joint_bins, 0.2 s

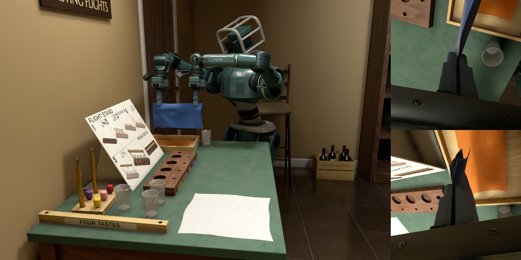R joints 116 13 -112 60 -63 74 -79, 613 -65 226, 24 15 -96, -82 -50 -28, 2. L joints 116 21 -100 87 98 -93 5, 516 90 227, 23 15 -96, -81 -51 -28, 2. Torso joints 362. Base. Camera 1611 1181 488, -68 -69 -25, -70 71 -3

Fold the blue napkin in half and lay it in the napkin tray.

122 131 130 112 127 126 107 0 128 108 123 106 126 131 129 2 127 128 128 128
